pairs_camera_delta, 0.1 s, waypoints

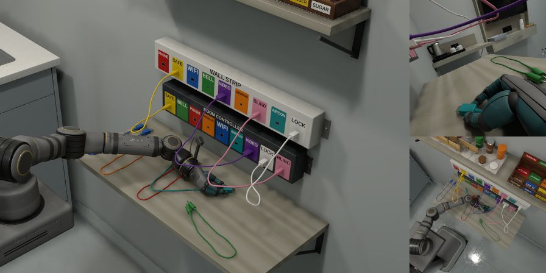R 60 163 1807, 88 41 23, -4 55 -83, 4, tips 14 27 104, 14 50 106, 6 37 56. Base. Camera 1139, 3 -83 -55

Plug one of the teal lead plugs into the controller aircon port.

position x=-9 y=-39 z=-14 rotation rx=+0.2 ry=-11.2 rz=-5.9 grip=-4 thumb thumb_x=+0 thumb_y=+8 thumb_z=-2 index index_x=+0 index_y=-9 index_z=-3 middle middle_x=+0 middle_y=+1 middle_z=-3 | base forward=+0 left=+0 turn_left=+0.0
